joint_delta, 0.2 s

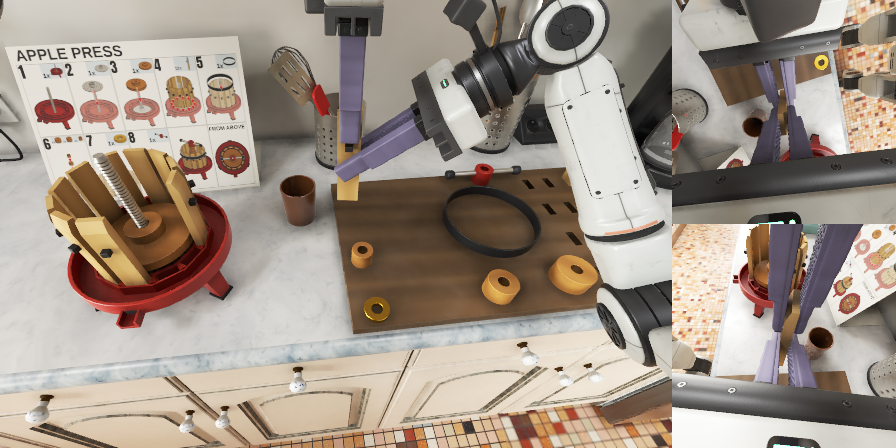R joints 56 18 -24 94 84 -96 -33, 500 -10 203, 3 79 -62, 100 -4 0, 11. L joints 115 1 -91 56 -68 103 -34, 500 -12 260, 0 0 -100, -100 4 0, 11. Torso joints 385. Base. Head 1 46. Camera 150 1 456, 69 1 -72, 1 -100 0

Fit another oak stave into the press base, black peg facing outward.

R502499500496502498502523 L500501500501500499500489 B500500500 E500499
